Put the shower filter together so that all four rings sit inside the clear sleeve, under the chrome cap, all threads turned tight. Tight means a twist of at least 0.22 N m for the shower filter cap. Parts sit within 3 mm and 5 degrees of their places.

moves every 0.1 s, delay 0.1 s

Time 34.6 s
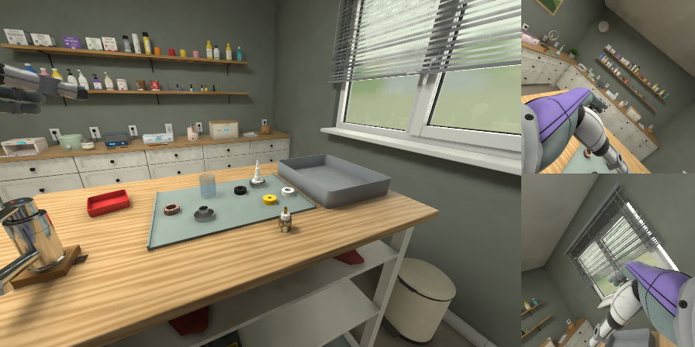C521 R551456329471519594588466534096t515488623i521606624m504606625r487607622e599479232 L432493316545522587588506453096t515512623i521394624m504394625r487393622e376527242 E491521

hold
R500498500 L500497500e503503504
R500491499e498490494 L500491499e505503512
R500484498e496481491 L500484499e507500516
R500478498501500500500e495476491 L500478499501500500500e510496519
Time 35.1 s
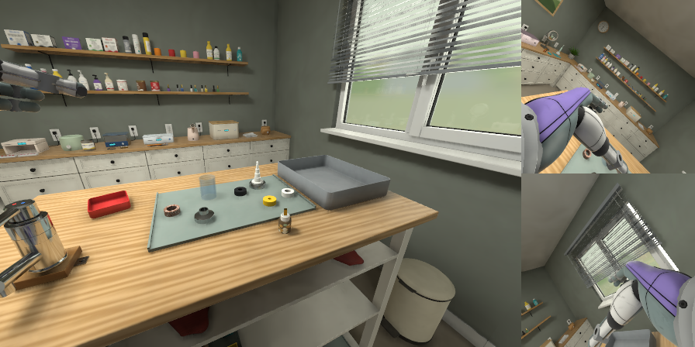C521 R551456329471519594588466534096t515488623i521606624m504606625r487607622e599480231 L432492316545522587588506453096t515512623i521394624m504394625r487393622e376530245 E491521

R500473499e494474492 L501473499e512493521
R501476500e496476494 L501476500e511491516
R500478499e497477495 L500479501e509489511
R500478499e497477495 L500478500e509488510
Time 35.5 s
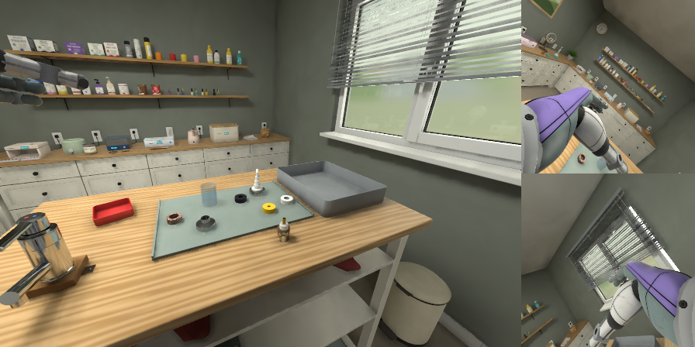C521 R551454331471518594588466534096t515488623i521606624m504606625r487607622e596478230 L432490317545521587588506453096t515512623i521394624m504394625r487393622e381536255 E491521

R500480500e497477496 L500479500e509488509
R500481501e497477496 L500480500e509489509
R500480501e497477496 L500481501e510490509
R500481501e497476496 L500481501e512491511
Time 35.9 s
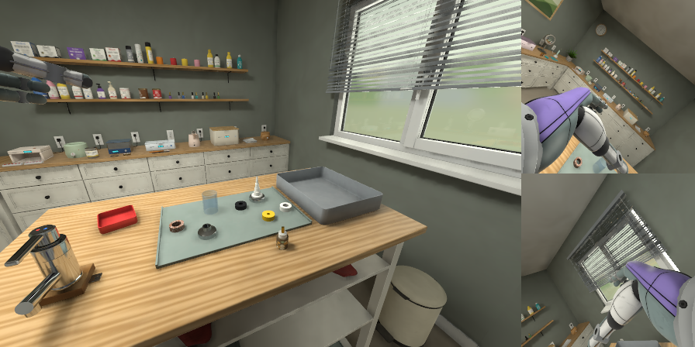C521 R551453333471518594588466534096t515488623i521606624m504606625r487607622e594477230 L432490319545521587588506453096t515512623i521394624m504394625r487393622e384540261 E491521

R500486501e498477497 L500486501e513496509
R500493502499500500500e499482498 L500493502499500500500e513502509
R499500503 L500501502e511506508
hold
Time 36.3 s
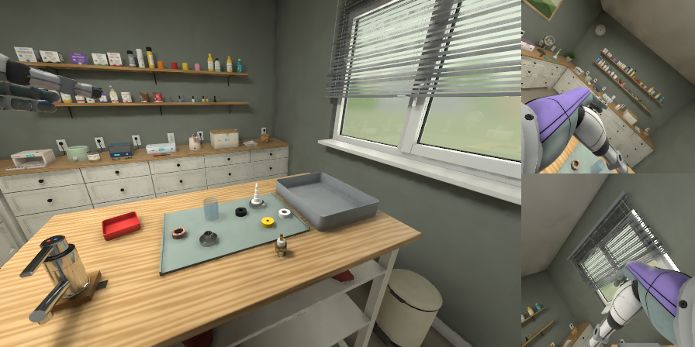C521 R550457336471519594588466534096t515488623i521606624m504606625r487607622e593475231 L431493322545522587588506453096t515512623i521394624m504394625r487393622e390546267 E491521

hold
hold
hold
B501499500
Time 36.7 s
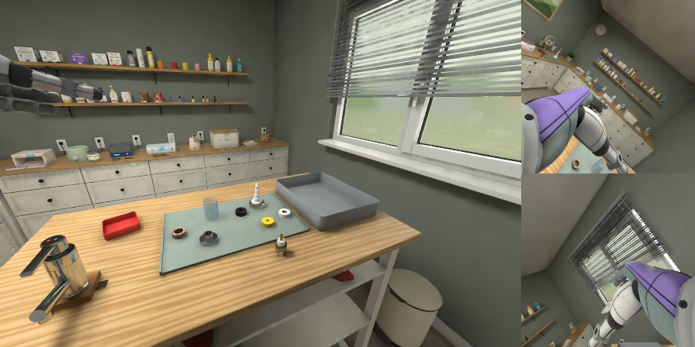C521 R550457336471519594588466534096t515488623i521606624m504606625r487607622e593475231 L431493322545522587588506453096t515512623i521394624m504394625r487393622e391547268 E491521

B503496501
R501500500 B506492503
B509488505
B512484506
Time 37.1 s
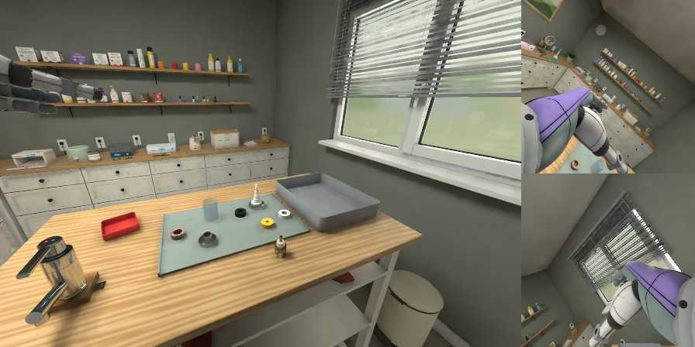C521 R550456336471519594588466534096t515488623i521606624m504606625r487607622e593475230 L431493322545522587588506453096t515512623i521394624m504394625r487393622e391547268 E491521

B515481508
B518478509
B521474510
B523471511
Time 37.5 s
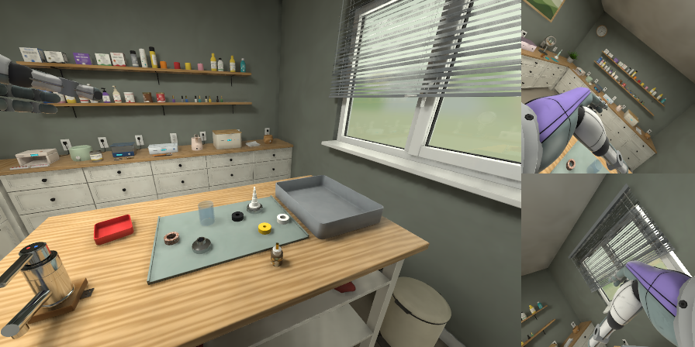C521 R550456336471519594588466534096t515488623i521606624m504606625r487607622e592475229 L431493322545522587588506453096t515512623i521394624m504394625r487393622e390547267 E491521

R502501502 B524469512
B526467513
B528465514
B529464514
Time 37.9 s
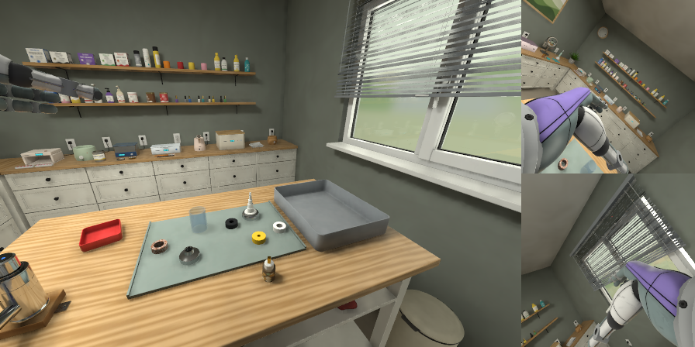C521 R550456336471519594588466534096t515488623i521606624m504606625r487607622e592475229 L431493322545522587588506453096t515512623i521394624m504394625r487393622e390547267 E491521

B529464514
B529463515
B530462515
B530463515
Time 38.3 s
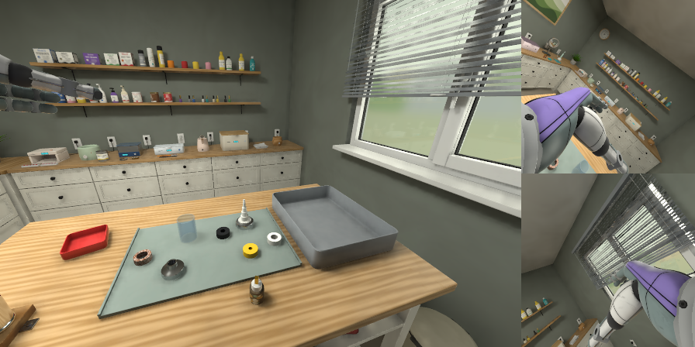C521 R550456336471519594588466534096t515488623i521606624m504606625r487607622e592475229 L431493322545522587588506453096t515512623i521394624m504394625r487393622e390547267 E491521

B528465514
B527466513
B526467513
B524470512
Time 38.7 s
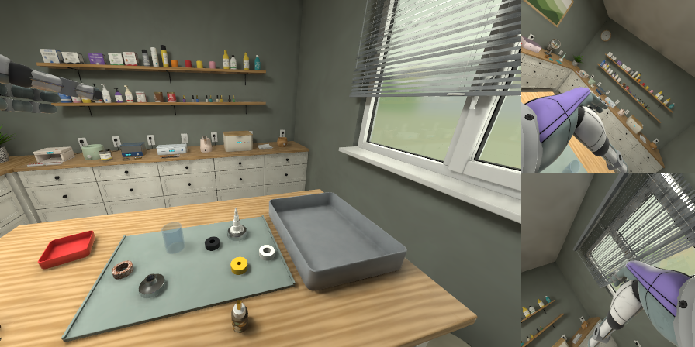C521 R550457336471519594588466534096t515488623i521606624m504606625r487607622e592475229 L431493322545522587588506453096t515512623i521394624m504394625r487393622e390547267 E491521

B522472511
B520475510
B518478509
B515481507
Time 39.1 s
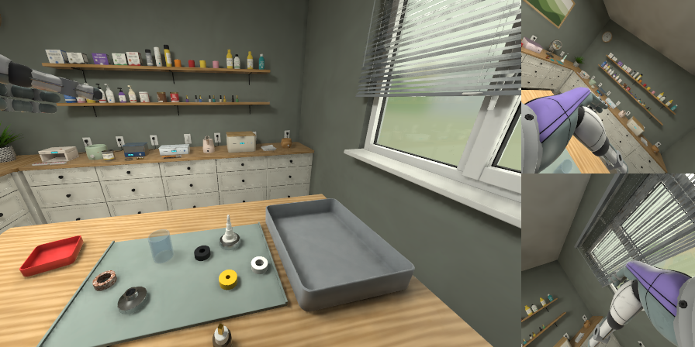C521 R550457336471519594588466534096t515488623i521606624m504606625r487607622e592475229 L431493322545522587588506453096t515512623i521394624m504394625r487393622e390547267 E491521

B512484506
B508489504
B505493503
hold
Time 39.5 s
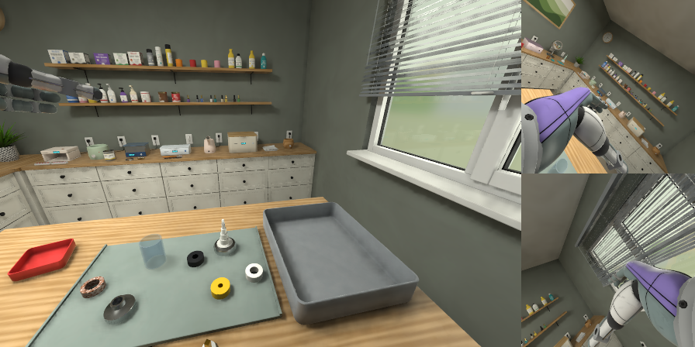C521 R550457336471519594588466534096t515488623i521606624m504606625r487607622e592475230 L431493322545522587588506453096t515512623i521394624m504394625r487393622e390547268 E491521

hold
hold
hold
hold
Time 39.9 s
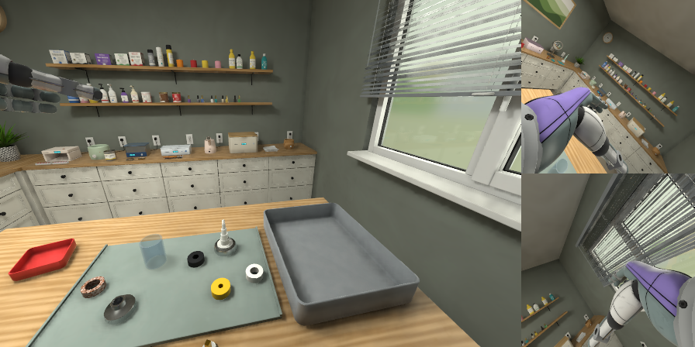C521 R550456336471519594588466534096t515488623i521606624m504606625r487607622e593475231 L431493322545522587588506453096t515512623i521394624m504394625r487393622e391547268 E491521

hold
E509513
E524534
E538554
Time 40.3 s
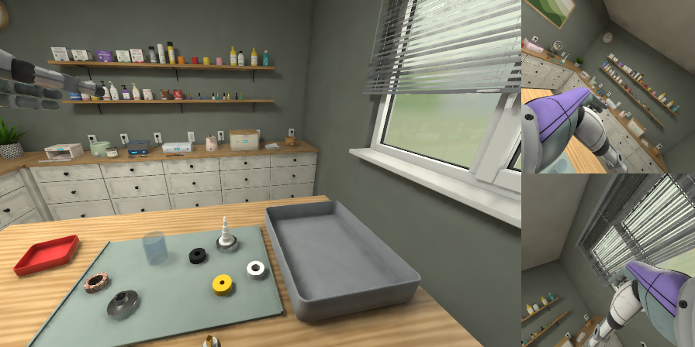C523 R552456335472519594588466533096t515488623i521606624m504606625r487607622e593474229 L433493323546522586587506451096t515512623i521394624m504394625r487393622e392547270 E492523

E540556
E528539
hold
hold
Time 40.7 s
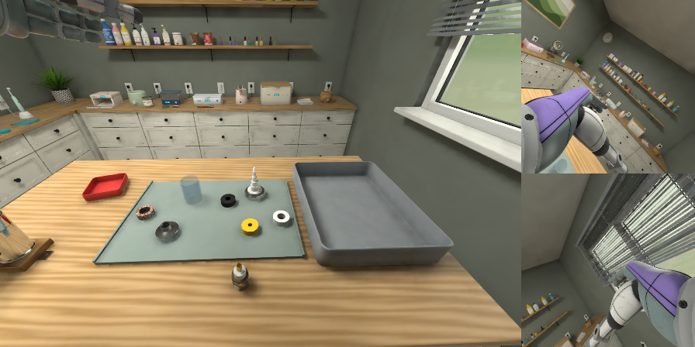C535 R567452328486519597592466519096t515488623i521606624m504606625r487607622e592470217 L447489333558522578579506439096t515512623i521394624m504394625r487393622e399542287 E500535

hold
hold
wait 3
R500502501500499502500
R501506502499498505500
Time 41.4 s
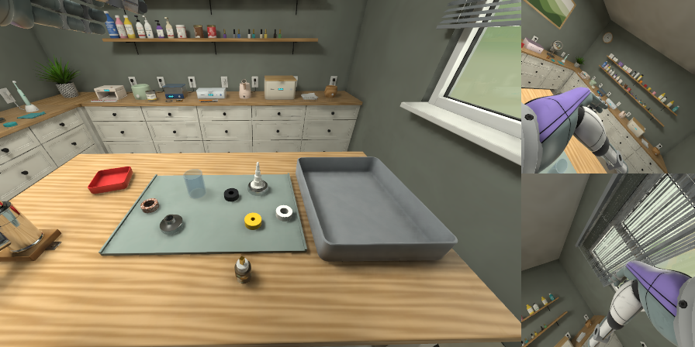C535 R568452327487519597592467519096t515488623i521606624m504606625r487607622e592470216 L448488334559522578579506438096t515512623i521394624m504394625r487393622e399542288 E501535

R502512503498497510500e504503499
R503518505497495515500e505504498
R502523505496493521500e508507498
R502527505495492527500e510510498
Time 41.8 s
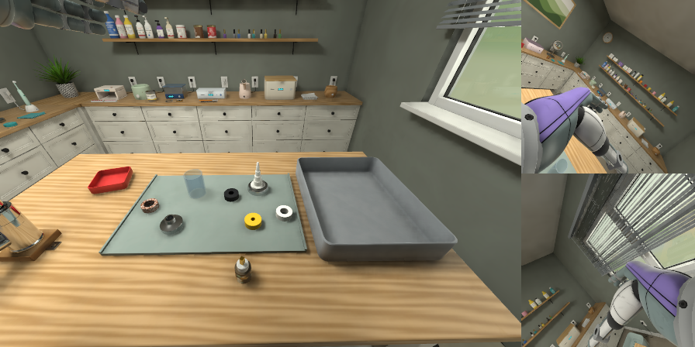C535 R568458329477519596595485526096t515488623i521606624m504606625r487607622e594471216 L449488334559522578579506438096t515512623i521394624m504394625r487393622e399542288 E501535

R500530506495491532500e512512499
R498532505494491537500e513514500
R495533504493492543500e514516500
R492532503493492548500e515518500
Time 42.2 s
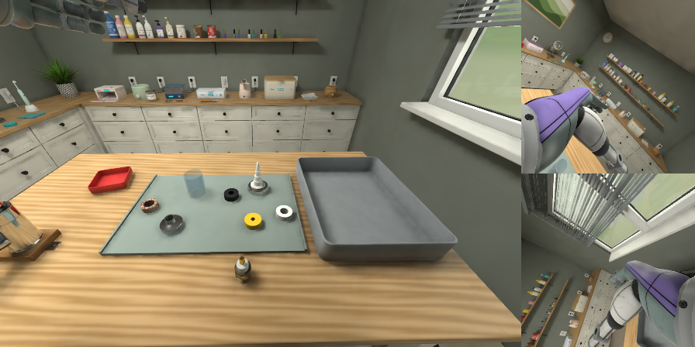C535 R567471331457508590585537537096t515488623i521606624m504606625r487607622e599477216 L448488334559522578579506438096t515512623i521394624m504394625r487393622e399542288 E501535

R490529502492493552500e516519500
R490525500491494557500e517521501
R490522500489495563500e518524502
R491517501487497565500e517526504
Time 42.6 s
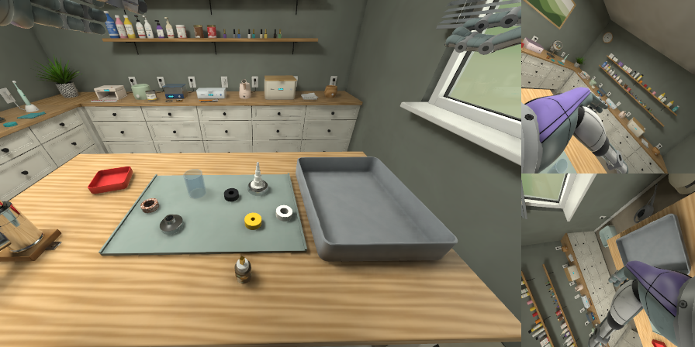C535 R563482331454479586524591535096t515488623i521606624m504606625r487607622e606485216 L449488334559522578579506438096t515512623i521394624m504394625r487393622e399542288 E501535

R494514502485498569500e517529506
R498511504483499570500e516530506
R503510506481501572500e515531508
R508512509479502572500e514532509
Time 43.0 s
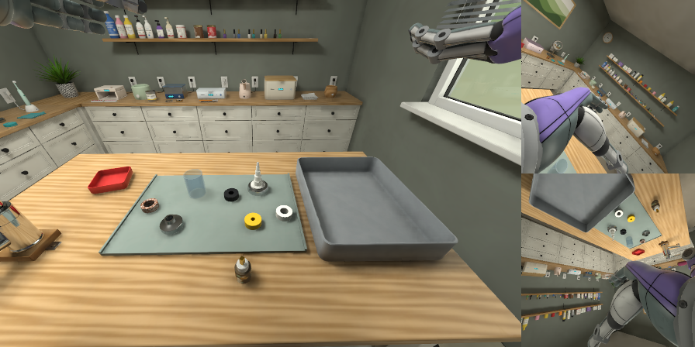C535 R562488333487466593428568514096t515488623i521606624m504606625r488607622e613497218 L448488334559522578579506438096t515512623i521394624m504394625r487393622e399542288 E501535

R512516511477502572500
R515522514474503572500
R515529515473504570500
R513535515473505566500
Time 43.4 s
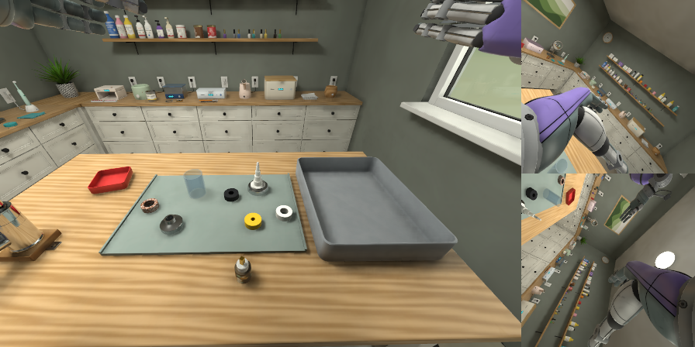C535 R569497339511505599406468512096t515488623i521606624m504606625r487607622e619511222 L448488334559522578579506438096t515512623i521394624m504394625r487393622e399542288 E501535

R509542515471505563500
R505548513470506559500e503528514
R500551510470507554500
R495554507470507551500
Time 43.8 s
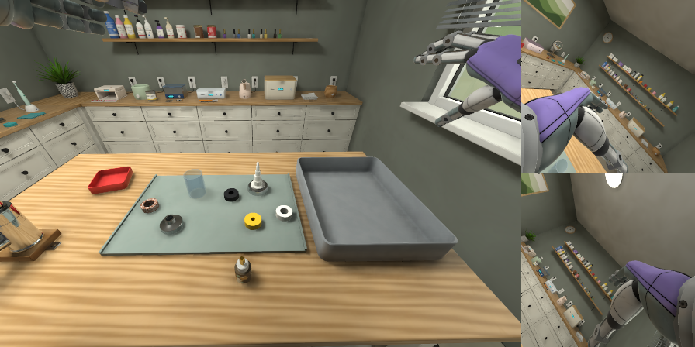C535 R571519344492551586470417547096t515488623i521606624m504606625r487607622e621523227 L448488334559522578579506438096t515512623i521394624m504394625r487393622e399542288 E501535

R490553503470507545500
R486551499471507540500e499520512
R483548495472507535500e498516511
R482542493475507530500e498514510
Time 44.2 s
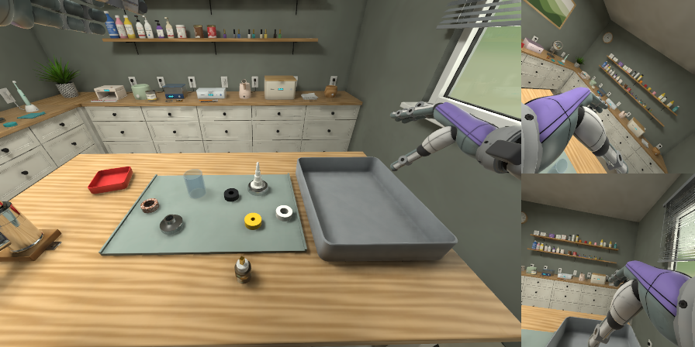C535 R565542344458567561527446579096t515488623i521606624m504606625r487607622e621533233 L448488334559522578579506439096t515512623i521394624m504394625r487393622e399542288 E501535

R482536492477505524500e498513509
R483529491481504518500e498510508
R486524491484503514500
R489517493488502511500
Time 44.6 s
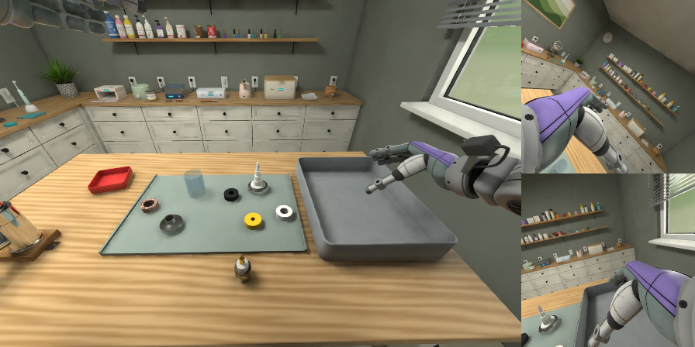C535 R556557340438566543546487588096t515488623i521606624m504606625r487607622e620538237 L448488334559522578579506439096t515512623i521394624m504394625r487393622e399542288 E501535

R493511495492502507500
R497505498496501503500
R499502499
R500500500
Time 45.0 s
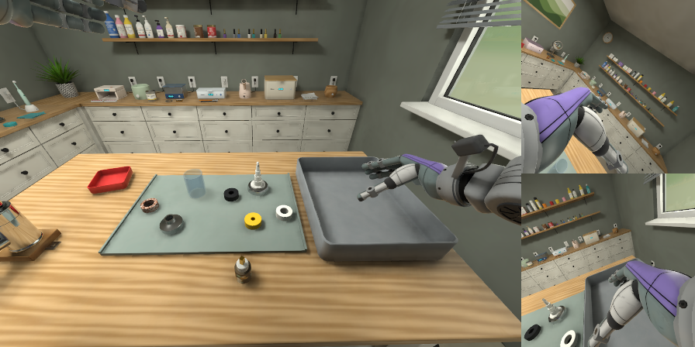C535 R554561338433564537549500587096t515488623i521606624m504606625r488607622e619540238 L448488334559522578579506438096t515512623i521394624m504394625r487393622e399542288 E501535

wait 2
L500501501
L497504503499499500500
L493511509498498501500e489505490
L488520515497498502500e480508481
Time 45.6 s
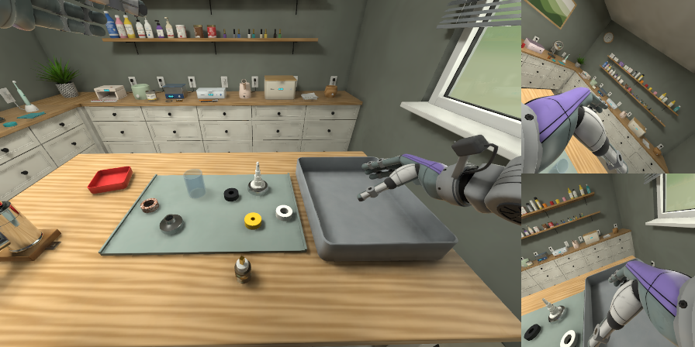C535 R554561338433564537549500587096t515488623i521606624m504606625r487607622e619540238 L448489335558523578579505439096t515512623i521394624m504394625r487393622e399543287 E501535

L482530519495497503500e475510474
L478539522494496504500e472510468
L473547523493496504500e470507461
L469555520491496504500e468503455
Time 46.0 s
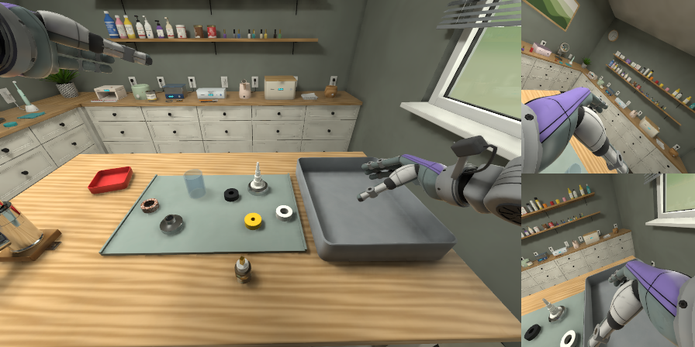C535 R554562338433564537549500587096t515488623i521606624m504606625r488607622e619540238 L439505344553532579582505443096t515512623i521394624m504394625r487393622e389547277 E501535

L465561516490496505500e470496452
L462563510489497506500e473490451
L462561503489498506500e478485453
L463558498489498505500e482479457
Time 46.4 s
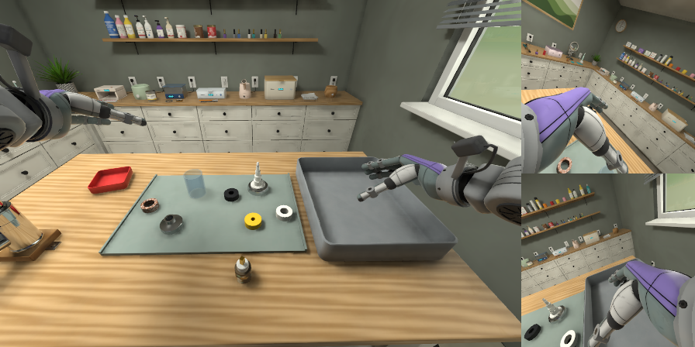C535 R554562338433564537549500587096t515488623i521606624m504606625r487607622e619540238 L423532350546548575584503446096t515512623i521394624m504394625r487393622e376545256 E501535

L465552493490498504500e487476463
L470543490491499504500e492476472
L476533490492499503500
L482523491494499502500
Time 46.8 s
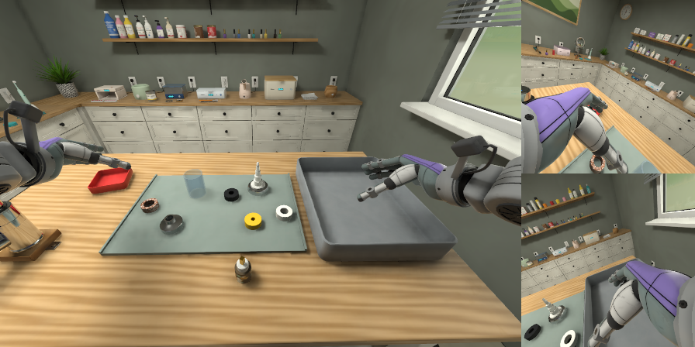C535 R554562338433564537549500587096t515488623i521606624m504606625r488607622e619540238 L409554347541561568585501448096t515512623i521394624m504394625r487393622e370536240 E501535

L490512495
L496505498498500501500
hold
hold
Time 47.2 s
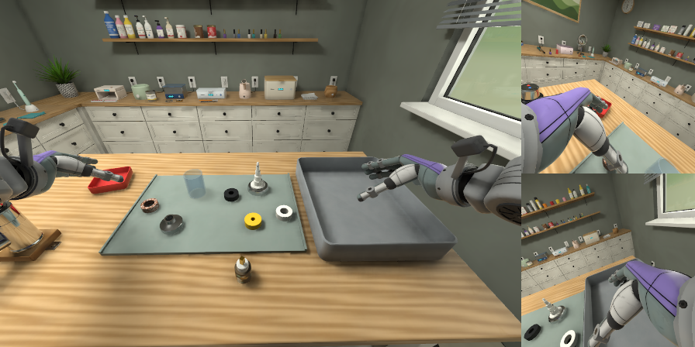C535 R554562338433564537549500587096t515488623i521606624m504606625r488607622e619541238 L405559345540564565585500448096t515512623i521394624m504394625r487393622e369531236 E501535

hold
Li499500500m500507500r500502500
Li497500500m500533494r500520501
Li495500500m501556473r501552487
Li495500500m502552456r502563458
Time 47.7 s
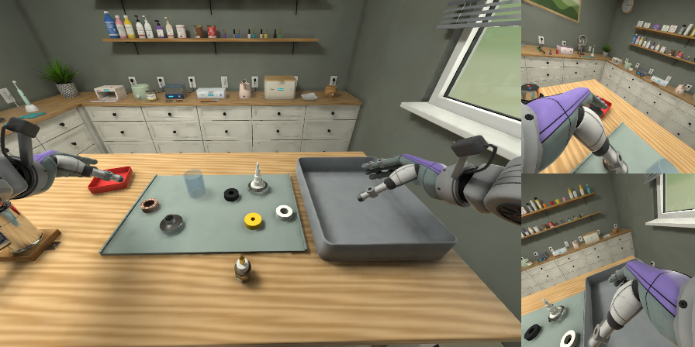C535 R554562338433564537549500587096t515488623i521606624m504606625r488607622e619541238 L405559345540564565585500448093t515512623i519394624m504414623r487405623e369531236 E501535

Lm502530460r502544447
Lm501509477r502516459
Lm501502492r501502485
Lm500501494r500500494
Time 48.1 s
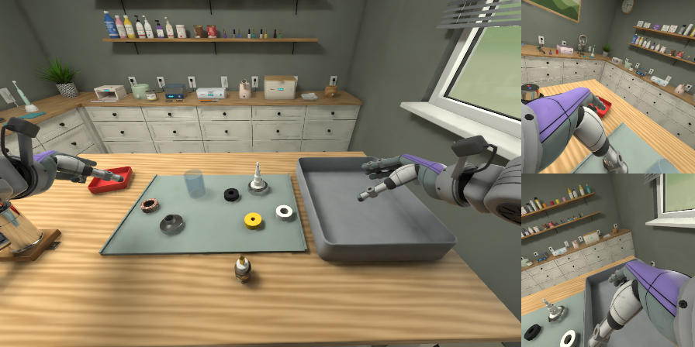C535 R554562338433564537549500587096t515488623i521606624m504606625r487607622e619541238 L405559345540564565585500448072t515512623i515395624m506456579r490460570e369531236 E501535

Lm500500496r500500497
Lm500500497
hold
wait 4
L501509501500498500500t500498501i500508502
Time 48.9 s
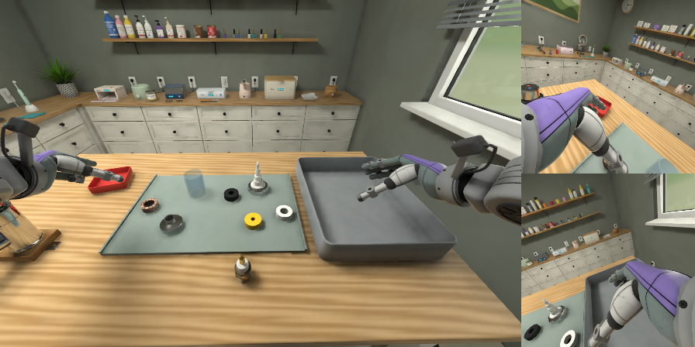C535 R554562338433564537549500587096t515488623i521606624m504606625r488607622e619541238 L405559345540564565585500448072t515512623i515395624m506457574r490460566e369531236 E501535

L503520503500496500500t500493502i500513502
L505530505500494500500t500488501i500516501
L505536506501493500500t500487501i500511500
L505540506500493500500t500490500i500504500
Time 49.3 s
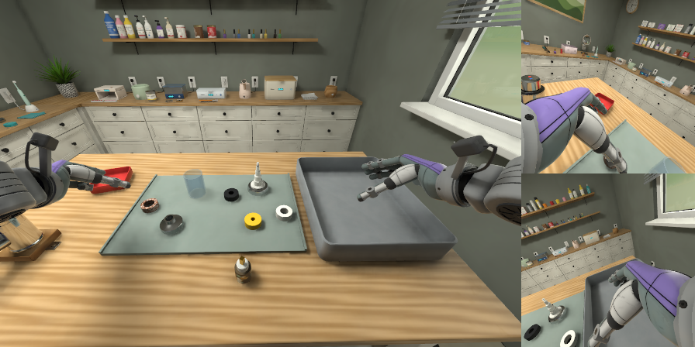C535 R554562338433564537549500587096t515488623i521606624m504606625r488607622e619541238 L406567346536564567588500453060t515507624i515407626m506457574r490460566e370537239 E501535

L505538505500493500500i500502500
L505531504500494500500t500497498
L503522504500495500500t500498500i500509500m500500499r500500499
L502512502t500500499i499500500m499500500
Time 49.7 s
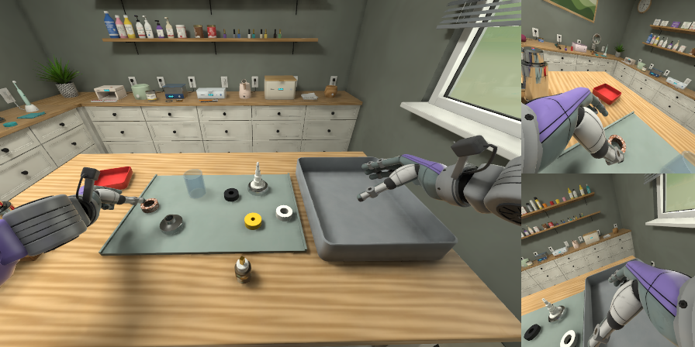C535 R554562338433564537549500587096t515488623i521606624m504606625r488607622e619541238 L408583349530564571592500462046t515496625i515413625m506457574r490460566e373550244 E501535

Lt500499500i500499500m499500500
Lm500500501
Li500498500m501500500r500500501
hold
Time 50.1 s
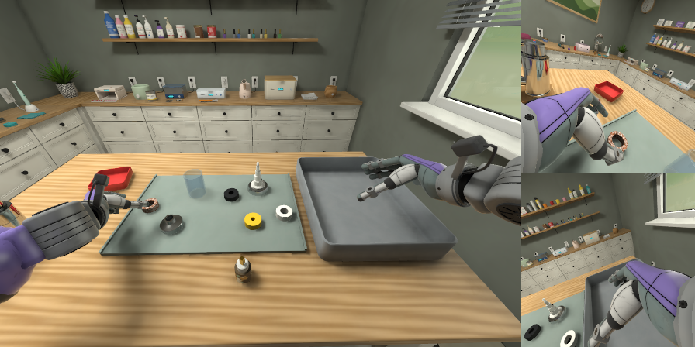C535 R554562338433564537549500587096t515488623i521606624m504606625r487607622e619541238 L408586349528564571593500464044t515494624i515413626m506457575r490460566e374553246 E501535

hold
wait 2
L501508506t500496500i500504500
L503516511
L505520513t500496500i500504500e509516511
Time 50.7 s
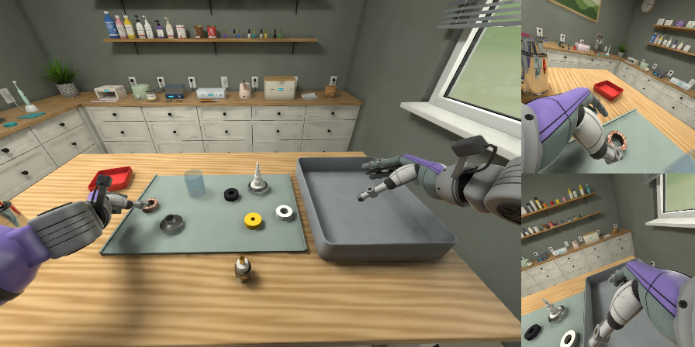C535 R554562338433564537549500587096t515488623i521606624m504606625r488607622e619541238 L409589351528564571593500464042t515493624i515414626m507457574r490460566e375554246 E501535

L505519513t500496500i500504500e509514511
L505519513t500496500i500504500
L504516511t500496500i500505500
L502510506t500497500i500505500
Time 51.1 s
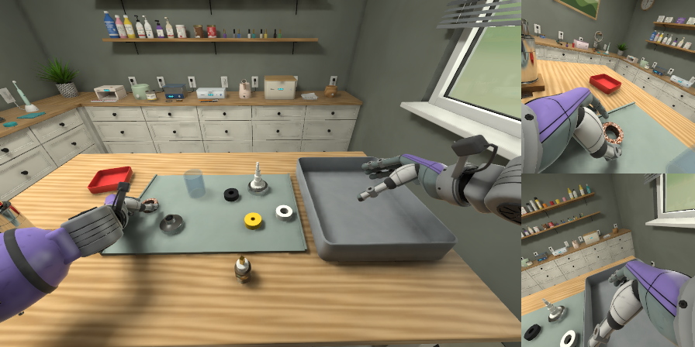C535 R554561338433564537549500587096t515488623i521606624m504606625r488607622e619540238 L411597357528564571593500464035t515488624i515419626m507457574r490460566e379561251 E501535

Lt500497500i500505500
Lt500496500i500506500
Lt500496500i500506500
L500500500t500501500i500506500
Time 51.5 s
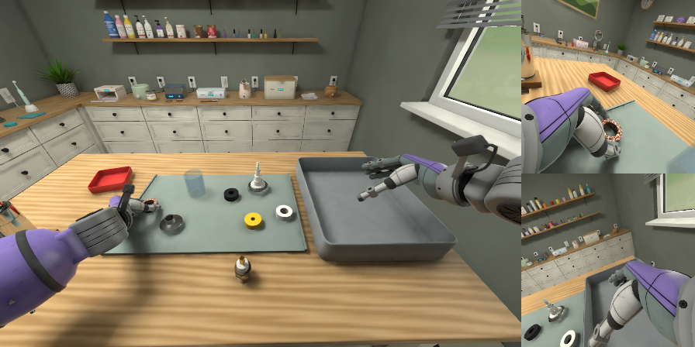C535 R554561338433564537549500587096t515488623i521606624m504606625r488607622e619540238 L411598357528564571593500464029t515485625i515425626m507457574r490460566e380563252 E501535

Lt500495499i501506499r500500499
Lt501487498i502512497m500500497r500500497
Lt501480497i502516496
Lm500500497r500500497
Lt501481497i501517496m500500497r500500497
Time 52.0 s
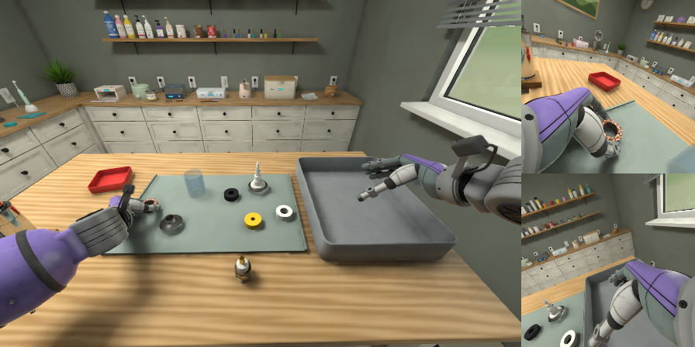C535 R554561338433564537549500587096t515488623i521606624m504606625r488607622e619540238 L411598357528564571593500464026t515484624i515428625m507457572r490460564e380563252 E501535

Li502517496m500500497
Lm500500497r500500497
L500497500m500500497r500500497
L501487500
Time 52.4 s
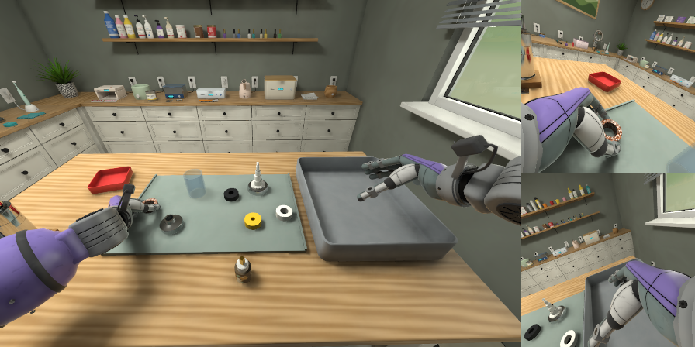C535 R554561338433564537549500587096t515488623i521606624m504606625r488607622e619540238 L411598357528564571593500464026t515484624i515428625m507456568r490460560e380563252 E501535

L504476501m500500497r500499497
L515467505500503500500
L526463509500507500500m500500497
L534466511500510500500m500499498r500499499e507496520
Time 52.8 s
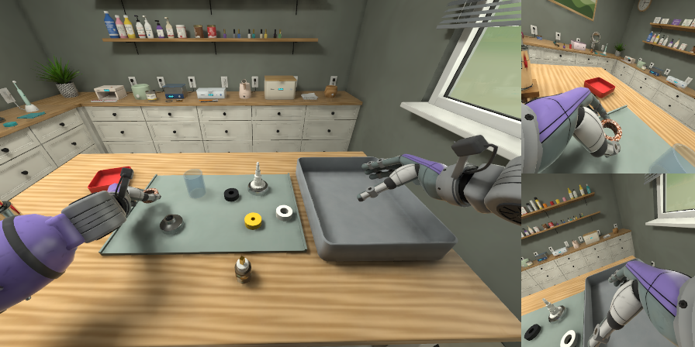C535 R554561338433564537549500587096t515488623i521606624m504606625r488607622e619540238 L416587359530564570592500461026t515484624i515428625m507456565r490459557e380561254 E501535

L538470512500511500500e510498522
L542473513500511500500e515501526
L543475514500511500500m500499499r500499499e518502527
L544480514500511500500e519502527
